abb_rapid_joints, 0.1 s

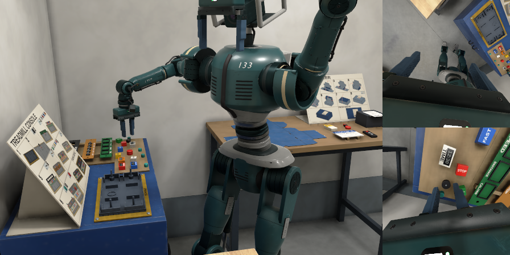R joints 98 127 -112 119 -102 79 -92, 170 -540 948, 0 0 -100, 100 -9 0, 31. L joints 156 30 -121 84 -37 105 -134, 379 172 1385, 0 0 -100, 0 -100 0, 110. Torso joints 474. Base. Camera 1129 798 1472, -68 -67 -30, -70 72 -2
T_ROB_R: MoveAbsJ [97.9,127.2,-111.7,118.6,-101.7,78.8,-91.5], vmax, fine, tool0;
T_ROB_R: g_MoveTo 30.8;
T_ROB_L: MoveAbsJ [156.4,29.7,-121.0,84.1,-36.8,105.2,-134.4], vmax, fine, tool0;
T_ROB_L: g_MoveTo 110.0;
Set_torso [473.7];
Set_base [0.0,0.0,0.0];

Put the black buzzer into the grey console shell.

T_ROB_R: MoveAbsJ [98.2,126.5,-115.8,117.3,-103.5,75.3,-91.2], vmax, fine, tool0;
T_ROB_L: MoveAbsJ [156.3,29.8,-121.0,84.3,-36.8,105.1,-134.3], vmax, fine, tool0;
